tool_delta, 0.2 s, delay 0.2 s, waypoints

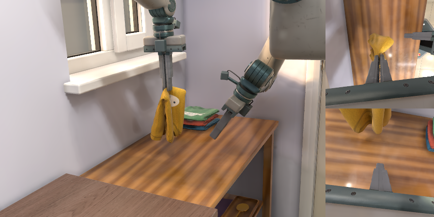R 154 429 1175, -49 83 27, 49 0 87, 0. L 2 260 1188, 2 100 2, 93 -1 -36, 4. Base. Camera 1285, -1 27 96, 100 5 0

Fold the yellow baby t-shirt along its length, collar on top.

R500501500500499500500 L532499487499503490502 B500500500
